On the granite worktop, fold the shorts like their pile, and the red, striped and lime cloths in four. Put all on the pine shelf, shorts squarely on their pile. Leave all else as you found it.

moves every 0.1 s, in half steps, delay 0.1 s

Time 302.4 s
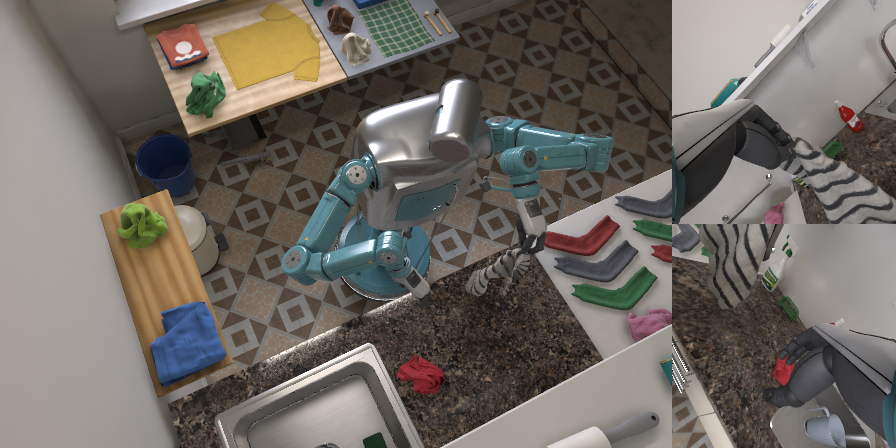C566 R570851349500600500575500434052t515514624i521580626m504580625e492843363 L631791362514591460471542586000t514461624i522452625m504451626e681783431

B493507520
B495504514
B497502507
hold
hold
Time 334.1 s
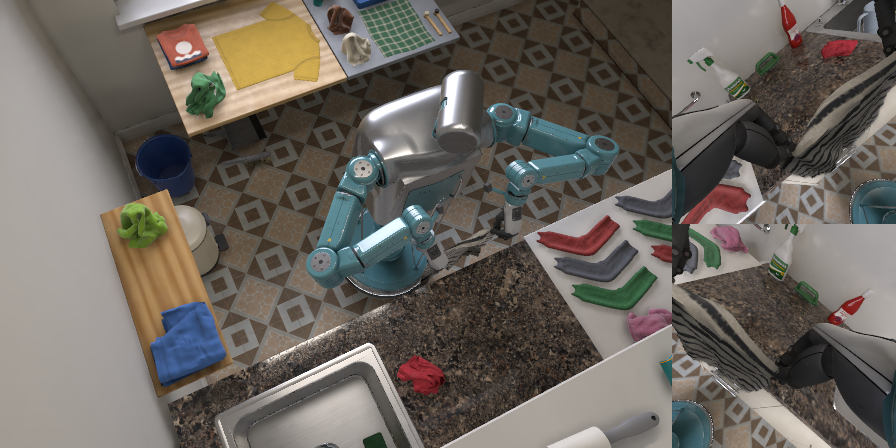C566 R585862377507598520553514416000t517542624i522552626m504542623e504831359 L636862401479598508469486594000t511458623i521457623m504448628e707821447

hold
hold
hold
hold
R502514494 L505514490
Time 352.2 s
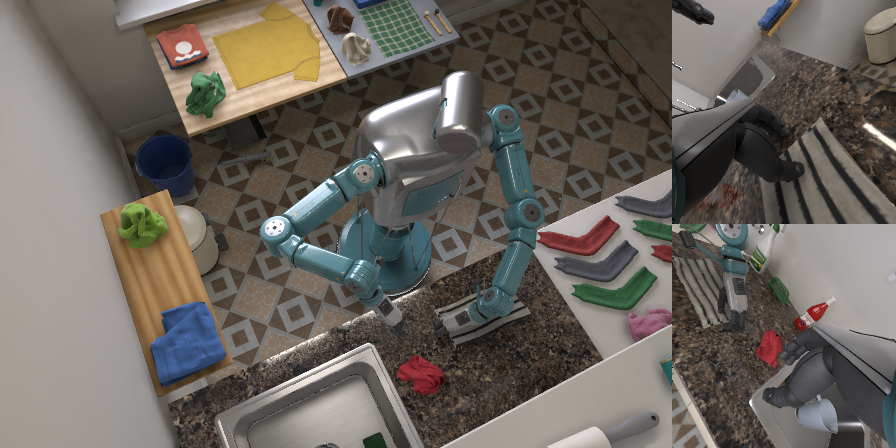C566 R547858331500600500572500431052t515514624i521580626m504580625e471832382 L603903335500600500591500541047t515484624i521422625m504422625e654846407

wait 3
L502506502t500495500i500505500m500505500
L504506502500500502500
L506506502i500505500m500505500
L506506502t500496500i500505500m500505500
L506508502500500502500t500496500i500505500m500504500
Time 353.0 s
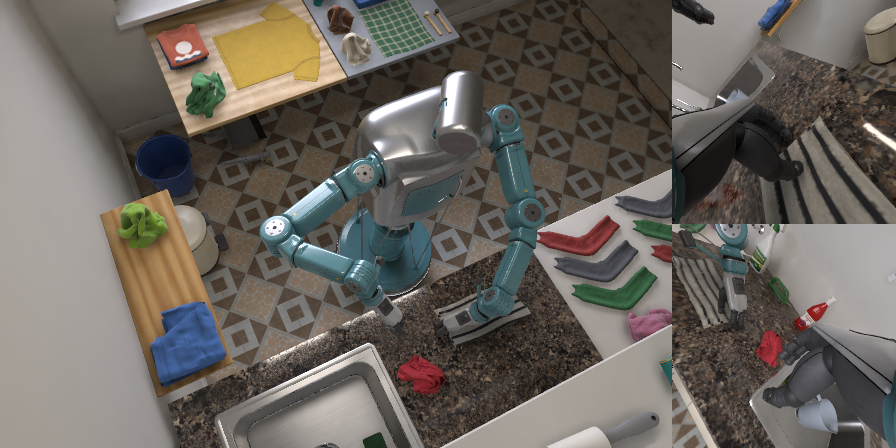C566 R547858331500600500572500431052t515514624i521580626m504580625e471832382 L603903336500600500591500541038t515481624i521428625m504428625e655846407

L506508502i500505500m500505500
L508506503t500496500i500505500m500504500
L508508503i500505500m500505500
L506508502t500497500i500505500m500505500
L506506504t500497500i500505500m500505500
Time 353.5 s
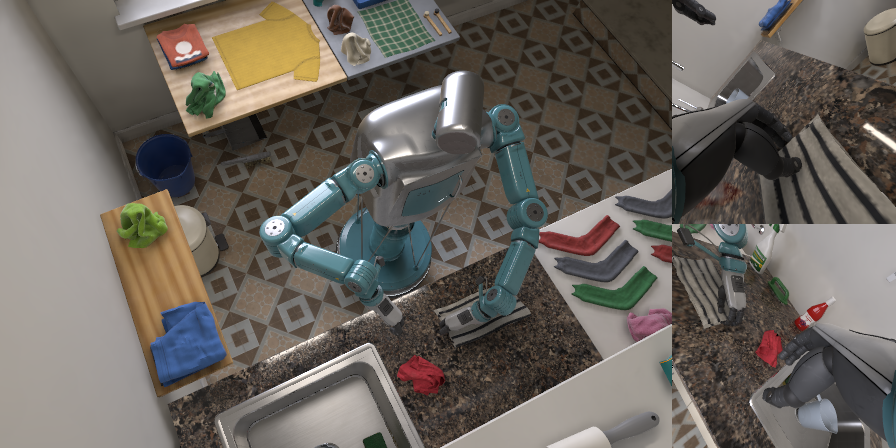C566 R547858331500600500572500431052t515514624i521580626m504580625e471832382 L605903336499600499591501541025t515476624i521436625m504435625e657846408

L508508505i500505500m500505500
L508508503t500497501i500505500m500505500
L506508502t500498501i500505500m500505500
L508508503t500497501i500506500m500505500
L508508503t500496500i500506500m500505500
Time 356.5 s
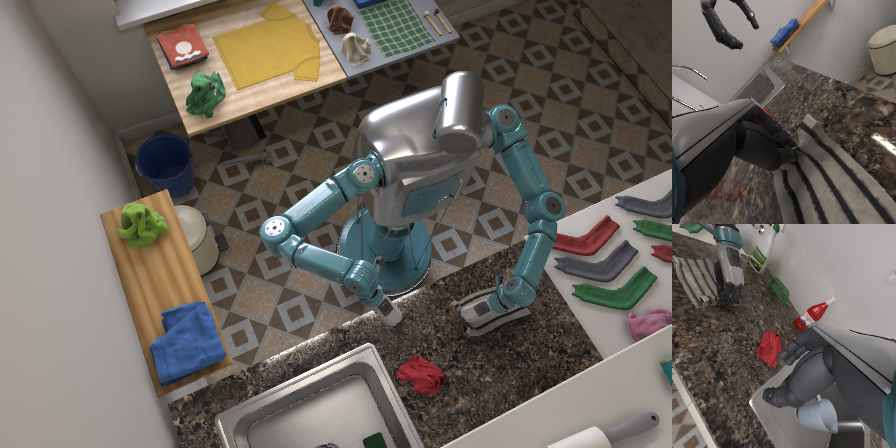C566 R547858331500600500572500431052t515514624i521580626m504580625e471832382 L613892340490599496591511540000t515464624i522451625m504452625e671846413

L526472508495500508500
L526476508497500508500
R500500500 L523478510497500508500
L525478510497500508500
L529478510495500508500e531496520
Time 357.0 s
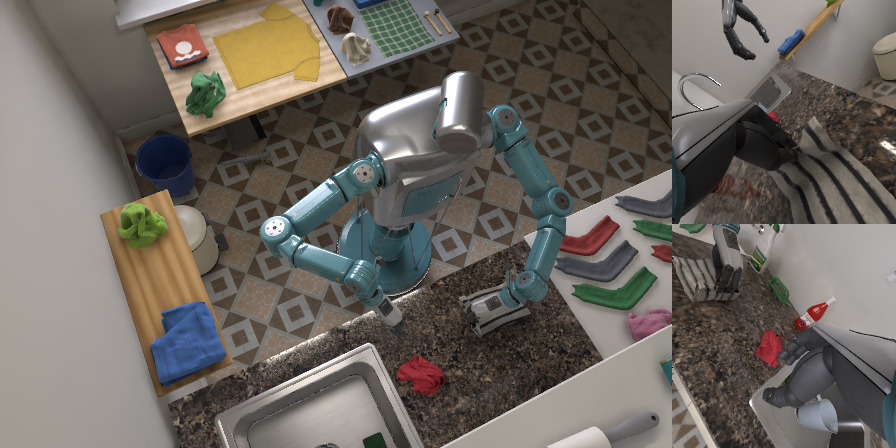C566 R547858331500600500572500431052t515514624i521580626m504580625e471832382 L619886342483598492590519540000t515464624i522451625m504452625e679846417

L529480512495500510500e531498520
L529482512495500510500
L529484512497500510500
L529484514497500510500
L529488514495500510500
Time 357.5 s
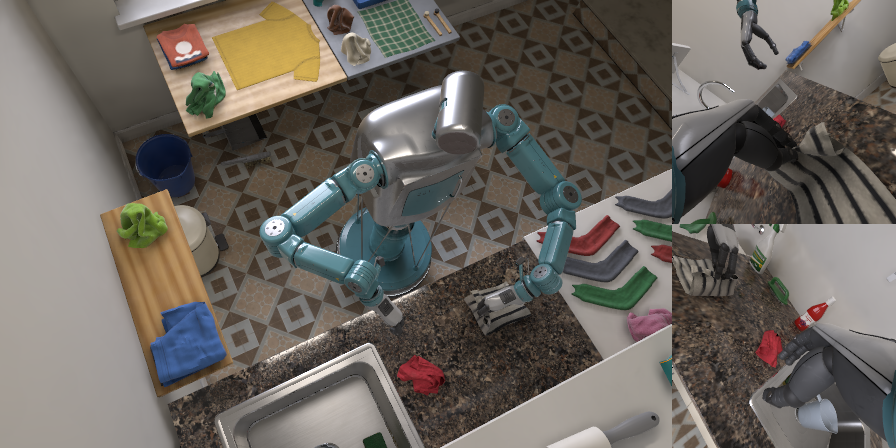C566 R547858331500600500572500431052t515514624i521580626m504580625e471832382 L626881345475596489588528539000t515464624i522451625m504452625e686847423

L531492514495500512500
L533494514495500512500
L535500514495500512500
L533504514495500512500
L533510514495500514500
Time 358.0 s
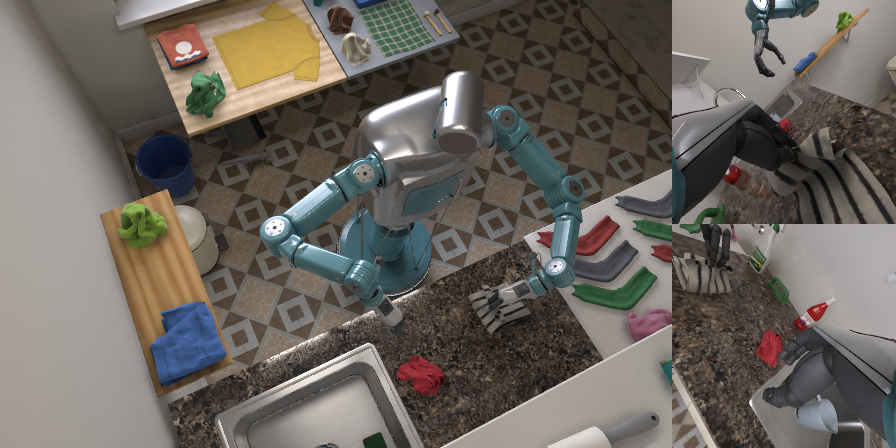C566 R547858331500600500572500431052t515514624i521580626m504580625e471832382 L633880348466593485585537538000t515464624i522451625m504452625e691850428

L533512514495500514500
L531514514495500512500
L531514514495500512500
L529518514495500512500e511518523
L527522512495500512500
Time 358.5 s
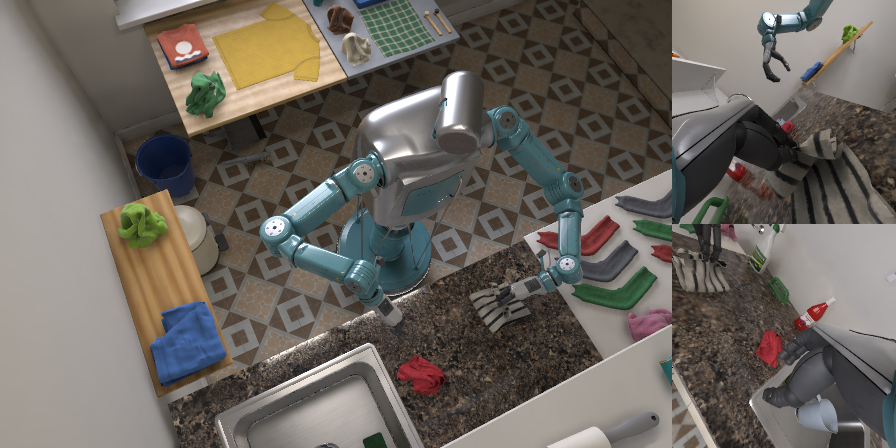C566 R547858331500600500572500431052t515514624i521580626m504580625e471832382 L642883352455587480580549535000t515464624i522451625m504452625e695857437

L525524510493500512500
L525526510493500512500
L525528512495500512500
L523526512495502512500
L523526510495502512500
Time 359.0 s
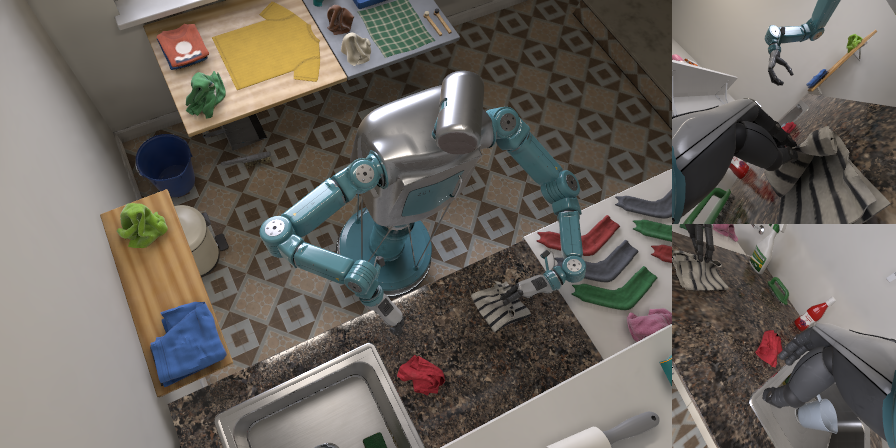C566 R547858331500600500572500431052t515514624i521580626m504580625e471832382 L648889355446581476574559532000t515464624i522451625m504452625e695863441

L523526510495500512500
L523526512495500512500
L523522512495500510500
L516514507498500506500
L506506502
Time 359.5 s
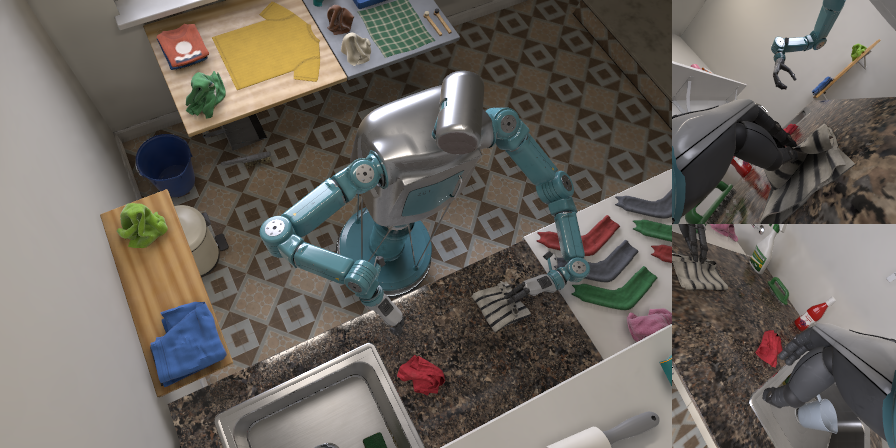C566 R547858331500600500572500431052t515514624i521580626m504580625e471832382 L654895357439575473568566530000t515464624i522451625m504452625e693868443

hold
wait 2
L502500500
L506504502500500502500
L512510505498500506500
L514512507498500506500
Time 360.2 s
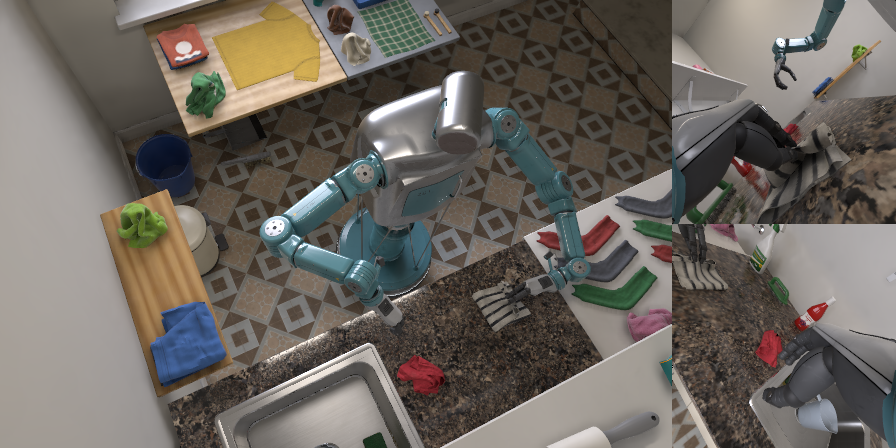C566 R547858331500600500572500431052t515514624i521580626m504580625e471832382 L654896357439574473568567530000t515464624i522451625m504452625e693869444

L514512507498500506500
L516512507498500506500
L514514507498500506500
L514512507498500506500
L514510505498500506500
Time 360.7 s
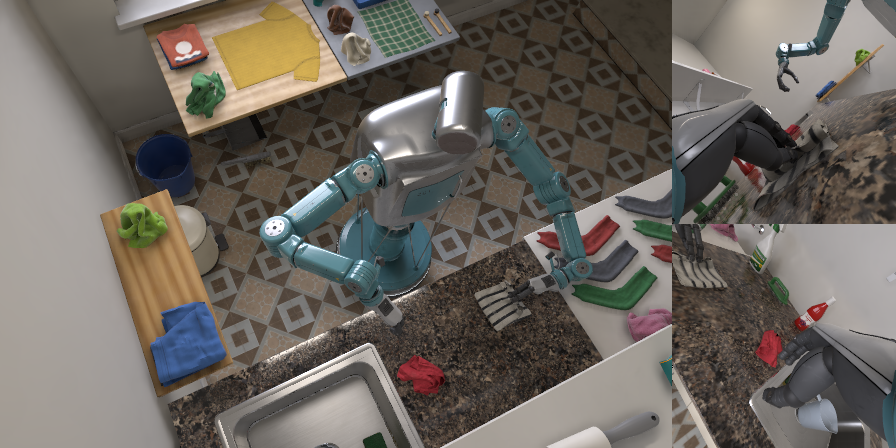C566 R547858331500600500572500431052t515514624i521580626m504580625e471832382 L658899359435570471564571528000t515464624i522451625m504452625e692870444

L510506503
hold
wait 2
Lt506456475i495530482m501514491
L500498500t503475489i498511493m500501496
L500496500t500503499i500487501m500484500
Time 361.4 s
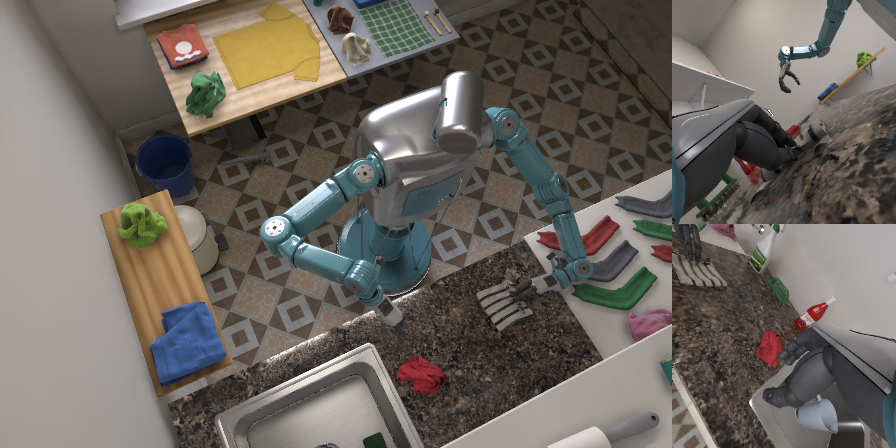C566 R547858331500600500572500431052t515514624i521580626m504580625e471832382 L659900359433568470563573528000t515464624i522451625m504452625e691871444

L500494500t500515500i500478501m500480500
L500494500t500519501i500478499m501479500
L500496500i500486499
L500496500t500505500i500496499m500495500
L500496500t500503500
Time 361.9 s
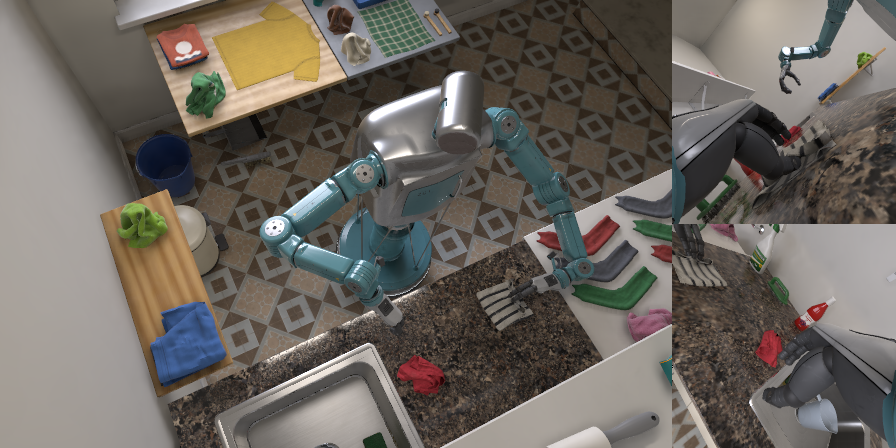C566 R547858331500600500572500431052t515514624i521580626m504580625e471832382 L659898359433568470563573528035t515477624i521427625m505427625e692870444

L500496500502500498500t500503501m500501501
L500496500
L500496500t500500501m500501500
L498496500
L500496500t500499500
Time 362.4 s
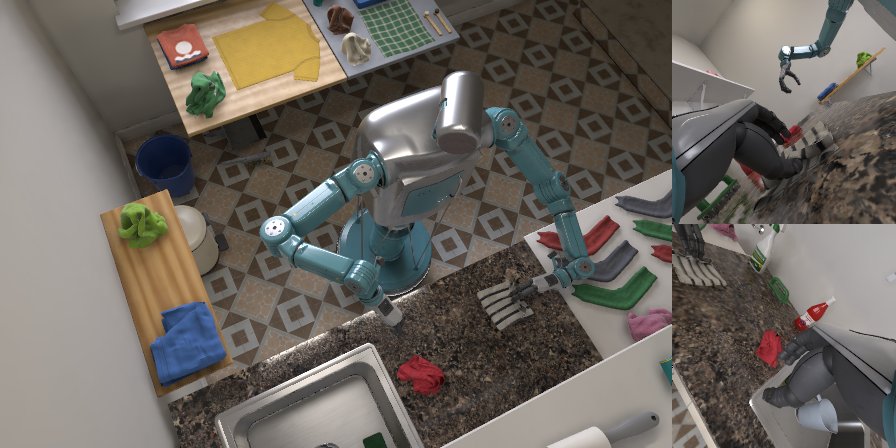C566 R547858331500600500572500431052t515514624i521580626m504580625e471832382 L659898360434569471563572529037t515479625i521427625m504428626e692870444

hold
hold
hold
L510500505500500498500e508490503
L519498509500500496500
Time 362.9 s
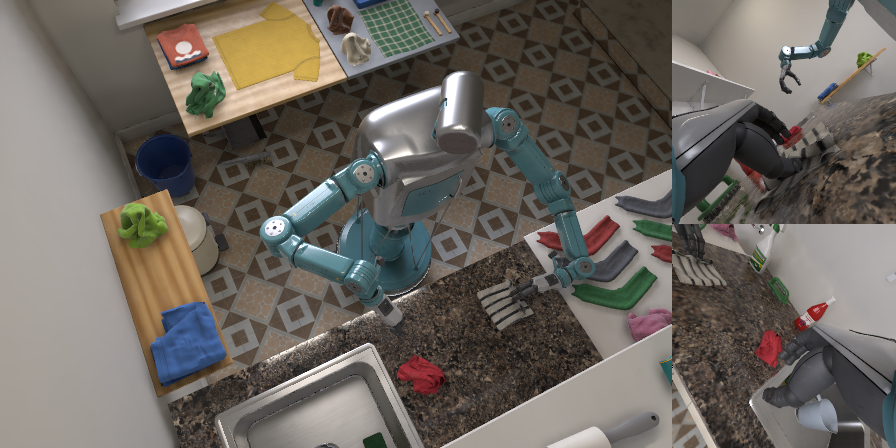C566 R547858331500600500572500431052t515514624i521580626m504580625e471832382 L660897360434570471564572528036t515478625i521427625m504428625e693869445

L525498512500500496500
L523498512502502496500
L525496512502500494500
L525492512503500492500
L521488509505500486500
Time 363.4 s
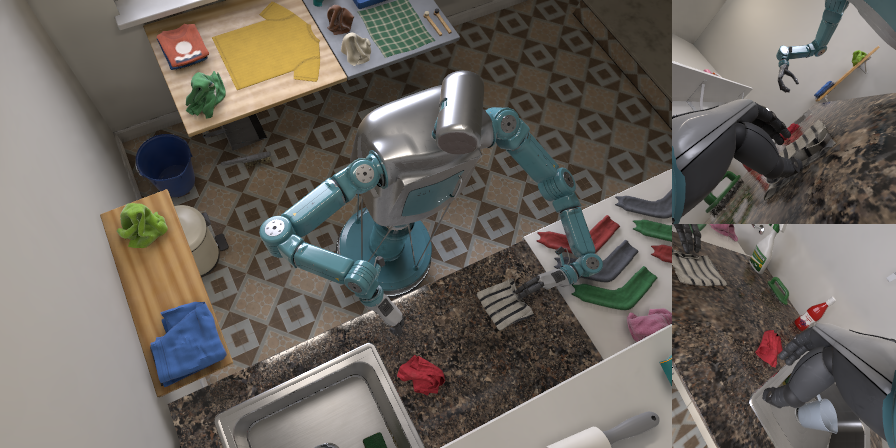C566 R547858331500600500572500431052t515514624i521580626m504580625e471832382 L667896363438573472567568529036t515478625i521427625m504428625e696867447

L516480505509500481500
L510466503512500475500
L506452502512500473500
L502446502512500473500
L500446500512500475500e522450497
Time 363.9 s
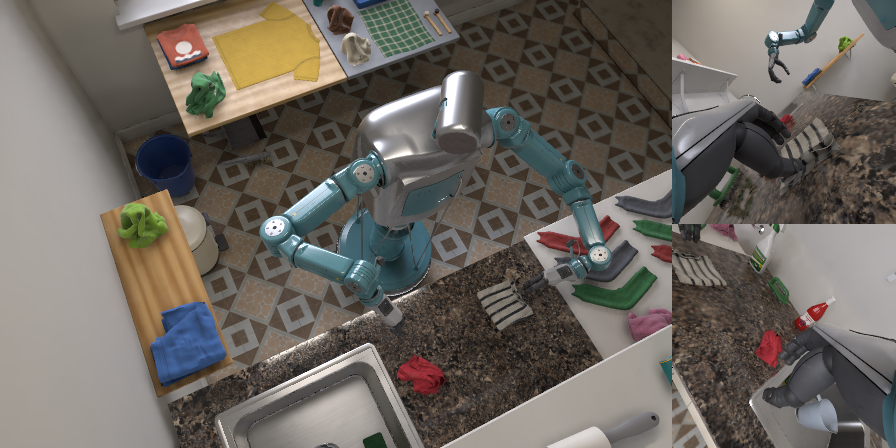C566 R547858331500600500572500431052t515514624i521580626m504580625e471832382 L670887364455587480580549535036t515478625i521427625m504428625e702858449

L498464500507500484500e514464497
L500486500502500494500
hold
hold
hold
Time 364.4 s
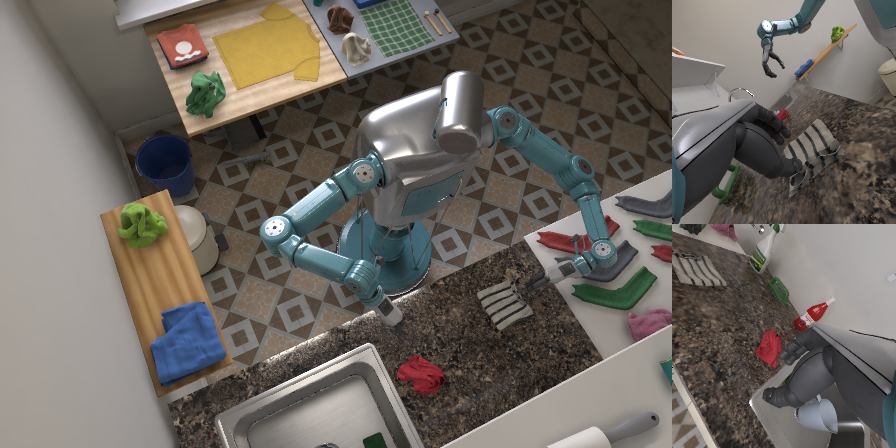C566 R547858331500600500572500431052t515514624i521580626m504580625e471832382 L670883364462591483583542536036t515478625i521427625m504428625e704853448

L475492486505500490500t500506500i500495501m500494500
L452484473509498479500t500507500i500494501m500493500
L436484466512498473500i500495500
L436490466514498473500
L436498466512498475500
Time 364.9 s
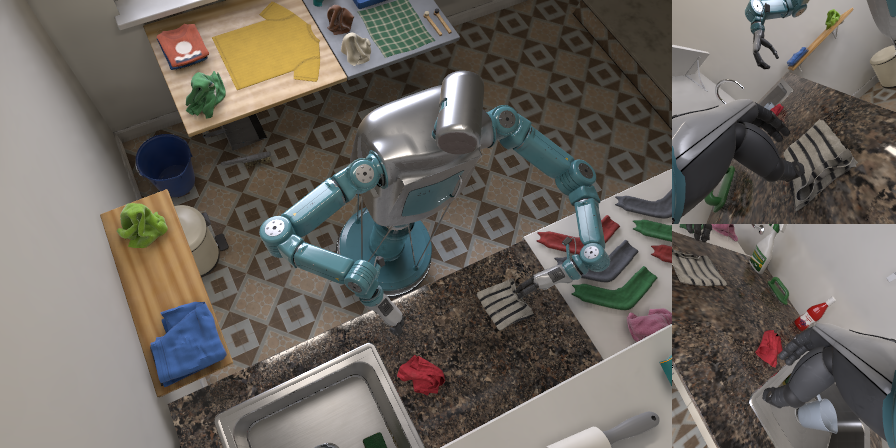C566 R547858331500600500572500431052t515514624i521580626m504580625e471832382 L659881358477597490588525540049t515485625i521422625m504421625e701848440

L434506466512498475500
L434518468512498475500e462476443
L436530468510498477500e456480443
L440542470509498479500
L446544474507498482500
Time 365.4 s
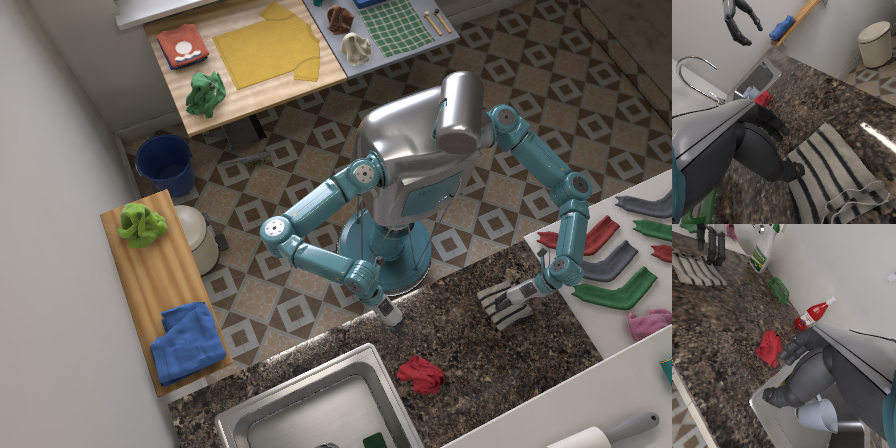C566 R547858331500600500572500431052t515514624i521580626m504580625e471832382 L644887350499600500590501543049t515485625i521421625m504421625e690843425

L465530484505500488500
hold
hold
hold
hold
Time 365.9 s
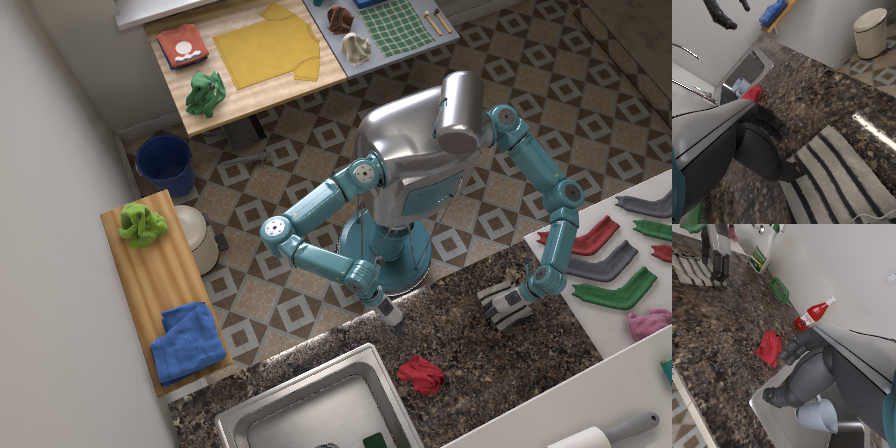C566 R547858331500600500572500431052t515514624i521580626m504580625e471832382 L640890348504600502590495543049t515485625i521421625m504421625e685843421

L500510500
L500520500
L500524500500498500500
L498524500
L498524500
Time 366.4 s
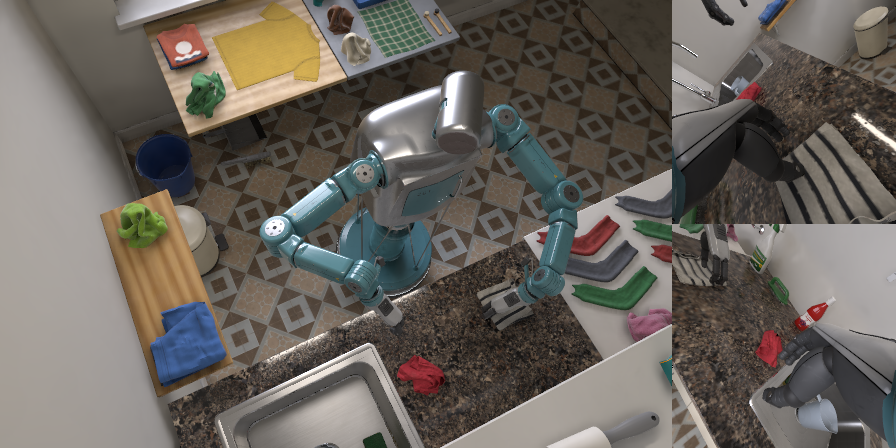C566 R547858331500600500572500431052t515514624i521580626m504580625e471832382 L639894348504600502590496544049t515485625i521421625m504421625e685845422

L498524498
L500524498
L500522500
L500514500
hold
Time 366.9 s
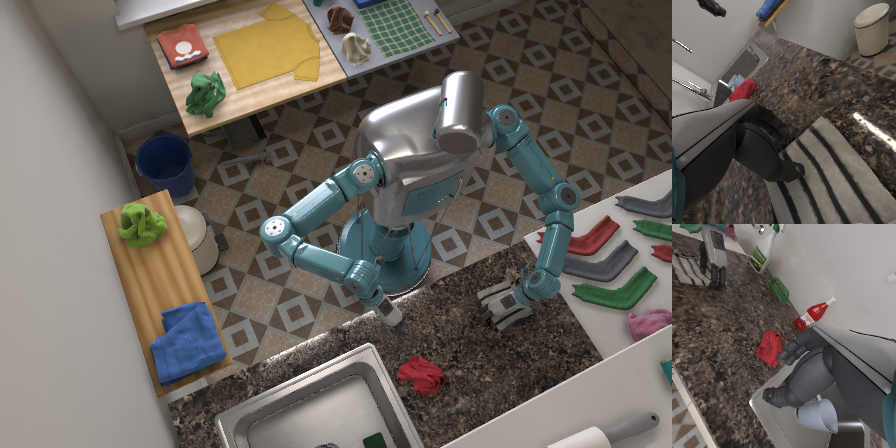C566 R547858331500600500572500431052t515514624i521580626m504580625e471832382 L639900348504600502590496544049t515485625i521421625m504421625e684848422

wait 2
L500502500
L500504500
L500506500
L500506500
L500506500
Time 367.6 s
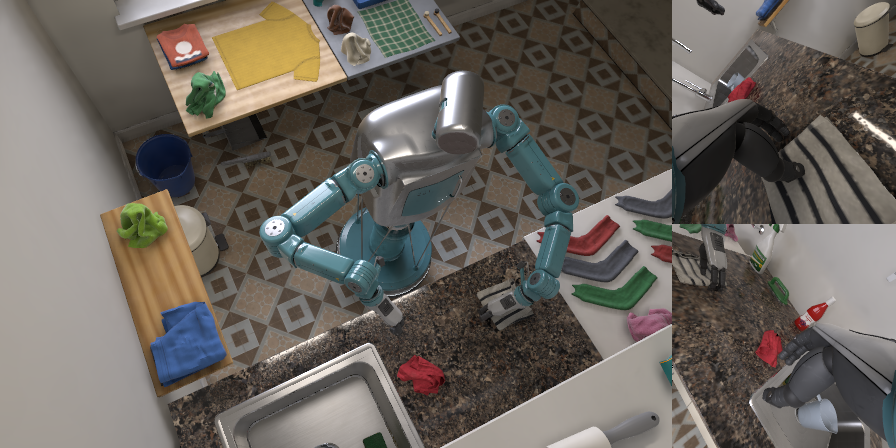C566 R547858331500600500572500431052t515514624i521580626m504580625e471832382 L639901348504600502590496544049t515485625i521421625m504421625e684849422

L500506500
L500506502
hold
L500502500
L500504500
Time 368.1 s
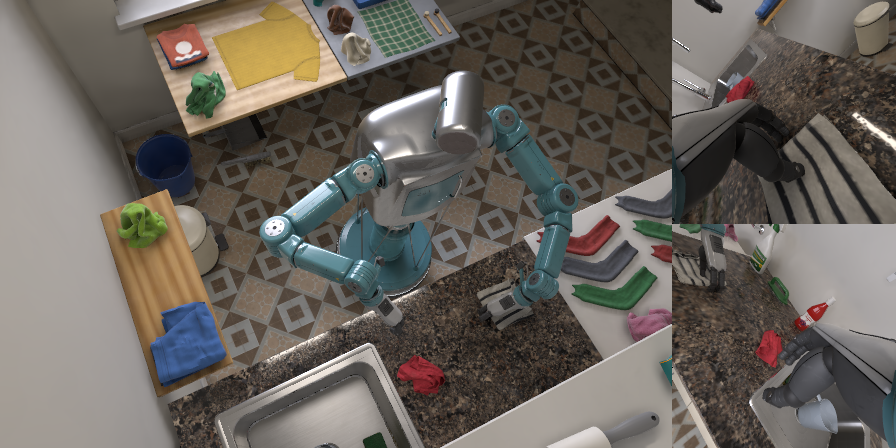C566 R547858331500600500572500431052t515514624i521580626m504580625e471832382 L639902348504600502590496544049t515485625i521421625m504421625e684849422

hold
Lt500500499
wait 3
Lt500497500i500502500m500503500
L502504500500500502500t500495500i500505500m500505500
L506504502
L508502503498498502500t500496500i500505500m500505500
L506502504t500496500i500504500m500505500
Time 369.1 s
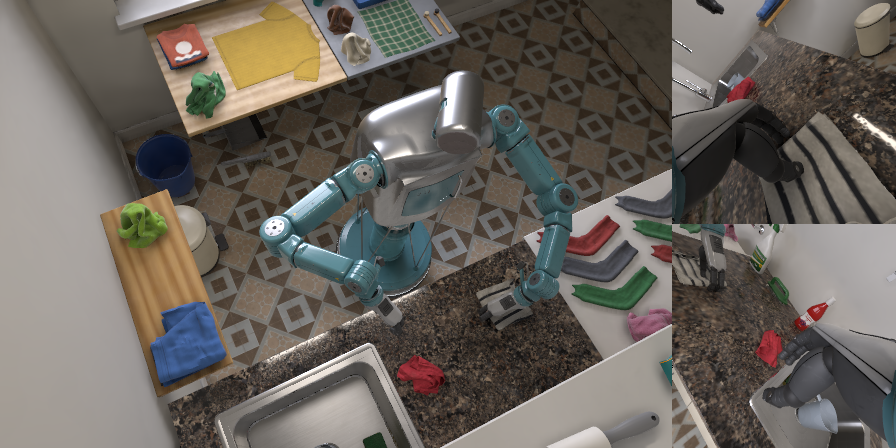C566 R547858331500600500572500431052t515514624i521580626m504580625e471832382 L640902348503600502590497544041t515481624i521426625m504426625e685850423

L506504502i500504500m500505500
L506504502t500497500i500504500m500505500
L506504502t500497500i500504500m500505500
L506506502i500504500m500505500
L506506502t500498501i500504500m500505500
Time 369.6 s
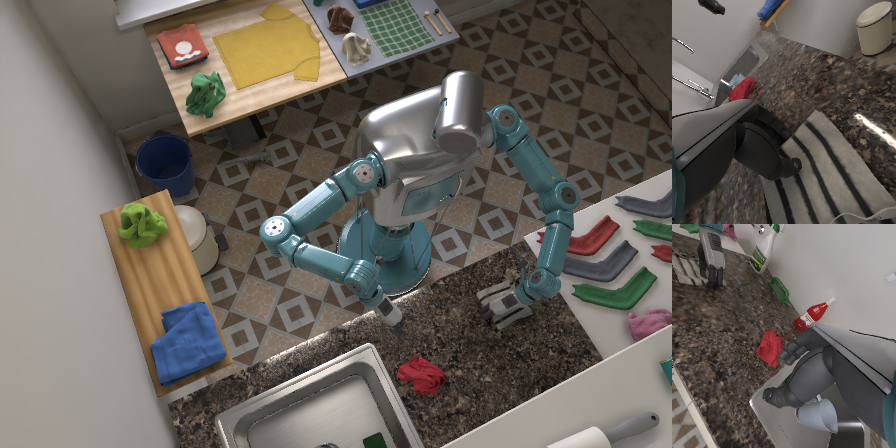C566 R547858331500600500572500431052t515514624i521580626m504580625e471832382 L641902349503600501590497544030t515477624i521431625m504433625e686850423

L508506505t500498501i500504500m500505500
L508508505t500497501i500505500m500505500
L508508505t500496500i500505500m500505500
L508508505t500496500i500505500m500505500
L508508503t500496500i500505500m500505500
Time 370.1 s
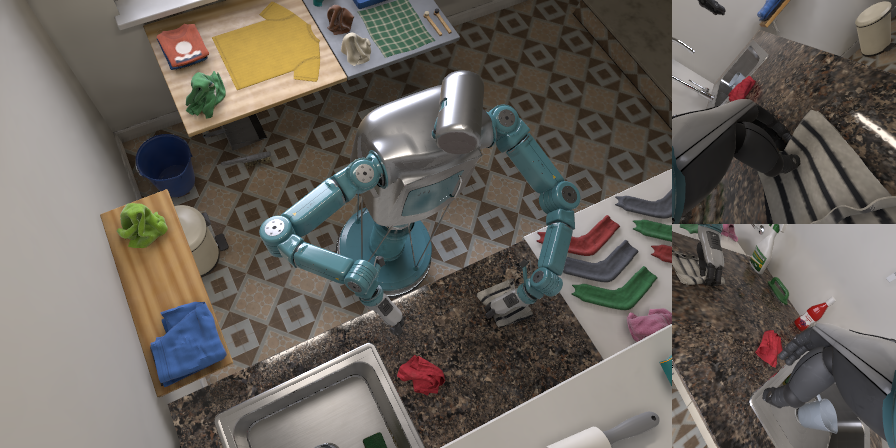C566 R547858331500600500572500431052t515514624i521580626m504580625e471832382 L642902350503600501590497544016t515471624i521438625m504441625e687850425

L506508502t500497500i500505500m500505500
L506508502t500496501i500506500m500506500
L506508502t500496500i500506500m500506499
Lt500495500i500507500m500507499
Lt500493500i500508499m500507499
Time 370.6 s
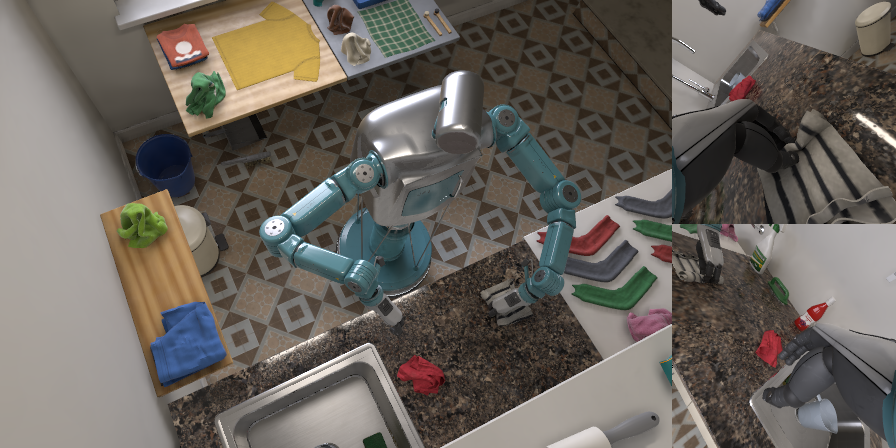C566 R547858331500600500572500431052t515514624i521580626m504580625e471832382 L643902350502600501590498544007t515467625i521444626m504447626e687850425

Lt500498500i500509498
Lt502478492i498516493m500509495
Lt505460481i496526487m501515491
Lt508449469i495533480m502519488
hold
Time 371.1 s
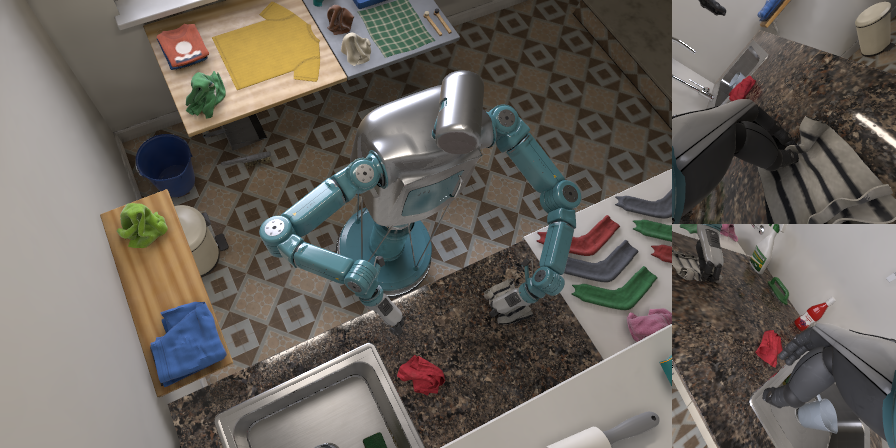C566 R547858331500600500572500431052t515514624i521580626m504580625e471832382 L643902350502600501590498544000t515466625i521450625m504451626e687850425

hold
L504498504500502502500
L508488505i495532480
L510480505
L508474503500500502500
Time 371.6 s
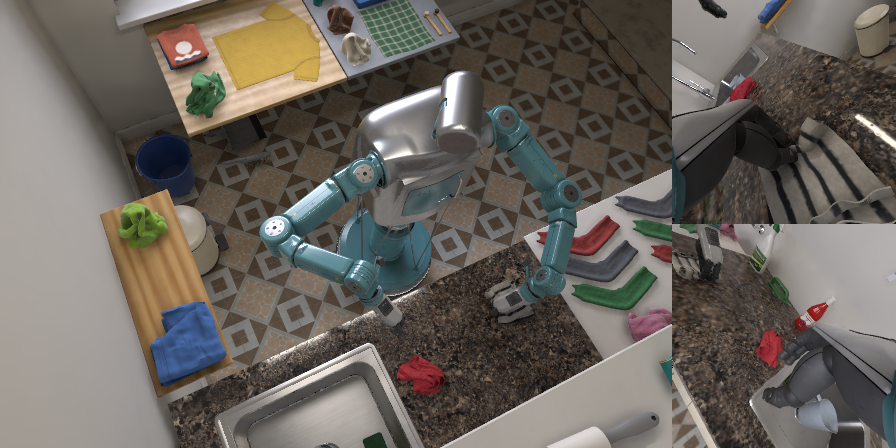C566 R547858331500600500572500431052t515514624i521580626m504580625e471832382 L644901351501600501590498544000t514465625i521452625m504451626e688849426

L506472502t508451469m502519488
L508474503
L508474505500500502500
L508474505
L510470505500498504500
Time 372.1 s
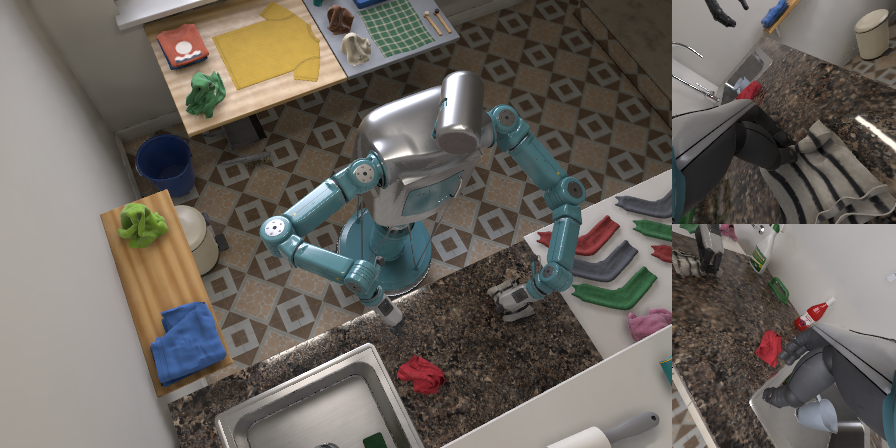C566 R547858331500600500572500431052t515514624i521580626m504580625e471832382 L646894352500600500590500544000t514465625i521452625m504451626e691847427

L514464505498496504500
L516460507498494506500
L516458507498494506500
L516460507498494506500
L516460507498494506500
